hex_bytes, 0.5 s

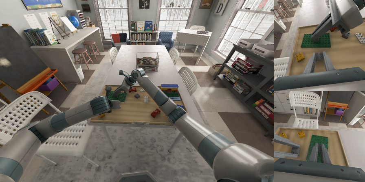R -167 523 546, -68 72 13, 17 -2 99, 12. L -158 540 444, 1 76 65, 100 0 -2, 30. Base. Camera 573, 0 68 73, 100 0 0

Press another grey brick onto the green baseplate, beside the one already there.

8CE811721800800800E728037FA814800800800D72800800800
